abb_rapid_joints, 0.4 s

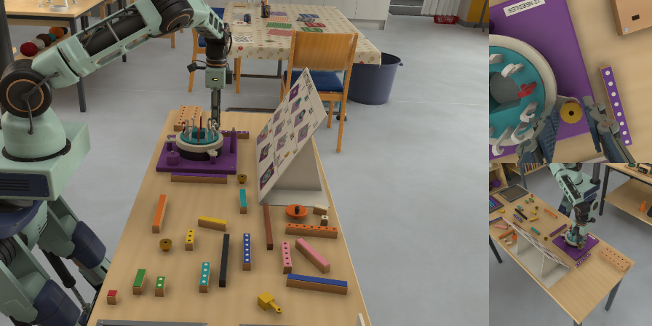R joints -19 60 53 78 -50 66 -100, 423 444 92, 0 0 -100, 4 100 0, 33. Torso joints 357. Base. Camera 497 -1003 686, 2 89 -46, 100 0 4
MoveAbsJ [-18.6,60.0,53.2,78.3,-49.5,66.0,-100.2], vmax, fine, tool0;
g_MoveTo 33.3;
Set_torso [356.6];
Set_base [0.0,0.0,0.0];

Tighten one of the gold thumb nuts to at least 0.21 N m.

MoveAbsJ [-15.6,64.1,60.8,78.3,-56.8,70.0,-145.9], vmax, fine, tool0;
Set_base [0.0,0.1,0.0];
